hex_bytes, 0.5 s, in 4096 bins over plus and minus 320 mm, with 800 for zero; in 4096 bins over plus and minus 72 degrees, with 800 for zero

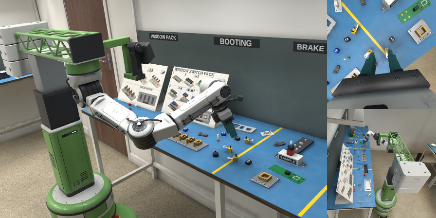R 231 594 1164, 35 93 5, 17 -1 -99, 36. Base. Camera 1581, -4 37 93, 100 10 0

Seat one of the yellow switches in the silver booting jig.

78F8698F07D57FC88A9DB800800800
